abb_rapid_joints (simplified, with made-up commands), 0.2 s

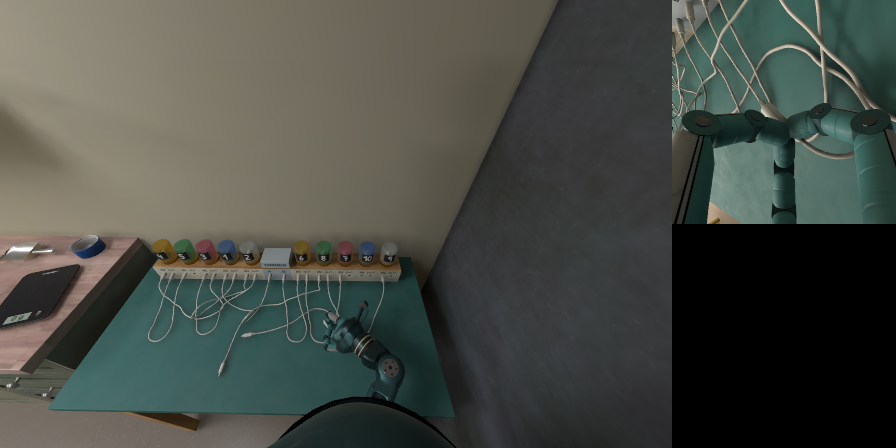R joints 13 -12 104 85 -72 99, 404 138 56, 32 64 -70, -43 -56 -71, 0, tips 0 -4 133, 9 5 138, -9 5 138. Torso joints 720. Base. Head 17 43. Camera 109 25 801, 70 22 -68, 30 -96 0
MoveAbsJ [12.9,-11.9,103.9,84.6,-71.9,99.2], v10, fine, tool0;
g_MoveTo 0.3;
Set_thumb [0.0,-4.0,133.2];
Set_index [9.1,5.3,137.7];
Set_middle [-9.4,5.4,137.5];
Set_torso [720.0];
Set_base [0.0,0.0,0.0];
Set_head [17.2,42.9];

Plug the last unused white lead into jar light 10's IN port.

MoveAbsJ [12.7,-9.7,102.2,84.1,-61.9,101.5], v300, fine, tool0;
g_MoveTo 13.0;
Set_thumb [0.0,10.0,121.7];
Set_index [-16.3,-9.2,110.7];
Set_middle [15.1,-8.6,111.5];
Set_head [17.1,42.9];
